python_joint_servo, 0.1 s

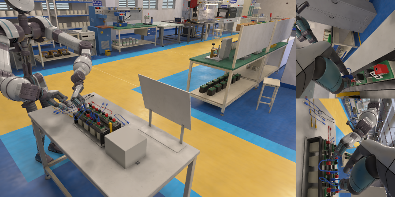R joints 57 37 -10 49 92 -98 -134, 799 -467 291, 58 37 -73, -42 90 12, 8, tips 21 38 153, 23 79 155, 8 54 93. L joints 80 5 -99 70 40 -23 -7, 786 -285 185, 66 -6 -75, 0 100 -8, 0, tips 22 -44 153, 24 -71 155, 9 -56 78. Torso joints 569. Base. Camera 1662 -1358 920, -30 85 -44, 94 35 3
right.servo_j([0.997, 0.652, -0.179, 0.847, 1.603, -1.716, -2.341])
right.gripper.move(0.008)
right.move_thumb(0.021, 0.038, 0.153)
right.move_index(0.023, 0.079, 0.155)
right.move_middle(0.008, 0.054, 0.093)
left.servo_j([1.404, 0.096, -1.736, 1.224, 0.705, -0.409, -0.129])
left.gripper.move(0.000)
left.move_thumb(0.022, -0.044, 0.153)
left.move_index(0.024, -0.071, 0.155)
left.move_middle(0.009, -0.056, 0.078)
torso.move(0.569)
base.move(0.000, 0.000, 0.000)

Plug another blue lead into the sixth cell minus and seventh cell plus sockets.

right.servo_j([0.997, 0.653, -0.179, 0.848, 1.604, -1.716, -2.340])
right.gripper.move(0.007)
right.move_thumb(0.021, 0.039, 0.153)
right.move_index(0.024, 0.078, 0.155)
left.servo_j([1.404, 0.095, -1.737, 1.221, 0.705, -0.408, -0.130])
left.move_thumb(0.024, -0.055, 0.150)
left.move_index(0.026, -0.060, 0.151)
